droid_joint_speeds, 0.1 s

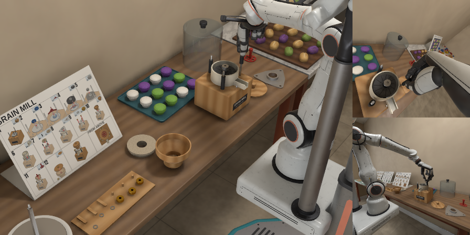R joints 23 -18 126 -41 47 36, 470 -233 252, 4 -3 -100, 59 -81 4, 5, tips 21 52 176, 33 78 178, 9 78 178, -14 61 79, -31 59 73. Torso joints 456. Base. Camera -419 1211 1275, 50 -59 -63, -76 -65 1

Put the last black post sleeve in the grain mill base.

[-0.02, 0.03, 0.12, -0.07, -0.14, 0.19, 1.00, 0.000, 0.000, 0.000, 0.000, 0.000, 0.000, 0.000, 0.000, 0.000, 0.000, 0.000, 0.000, 0.000, 0.000, 0.000, 0.000, 0.000, 0.000, 0.00]
